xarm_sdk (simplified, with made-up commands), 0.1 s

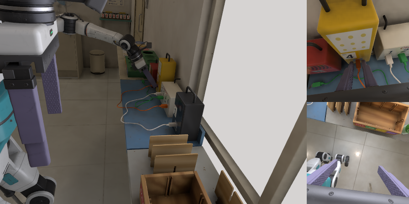R 301 -360 278, 0 0 -100, 0 -100 0, 128. L 682 321 57, 57 -4 -82, -8 -100 0, 25. Base. Camera 378 -673 488, 26 85 -46, 96 -25 8
right.set_servo_cartesian([300.8, -359.8, 278.0, -180.0, 0.0, -0.1])
right.set_gripper_position(850)
left.set_servo_cartesian([681.8, 320.9, 56.7, -179.7, -35.0, -4.9])
left.set_gripper_position(165)
base.move(0.0, 0.0, 0.0)

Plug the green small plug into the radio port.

right.set_servo_cartesian([300.9, -359.8, 278.0, -180.0, 0.0, -0.1])
left.set_servo_cartesian([677.8, 319.9, 64.7, -179.7, -35.0, -3.4])
base.move(0.2, 0.0, 0.0)
